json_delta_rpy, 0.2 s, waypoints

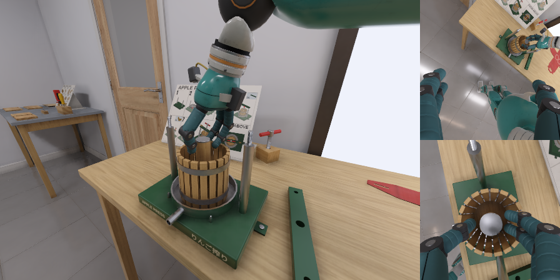R 494 43 157, 24 28 -93, 77 -63 1, 42, tips 0 -30 145, 12 30 147, -12 29 147. L 251 413 485, 37 -30 -88, 3 -94 33, 126, tips 0 75 145, 12 -74 147, -12 -74 147. Base. Head 4 21. Camera 201 7 277, 93 7 -36, 8 -100 0

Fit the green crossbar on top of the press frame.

{"right": {"position": {"x": 0.0, "y": 0.0, "z": 12.0}, "grip": 0.40, "thumb": {"thumb_x": 0.0, "thumb_y": -6.0, "thumb_z": 0.0}, "index": {"index_x": 0.0, "index_y": 5.0, "index_z": 0.0}, "middle": {"middle_x": 0.0, "middle_y": 6.0, "middle_z": 0.0}}, "left": {"position": {"x": -0.1, "y": 0.0, "z": 0.1}}, "base": {"forward": 0.0, "left": -0.2, "turn_left": 0.0}}
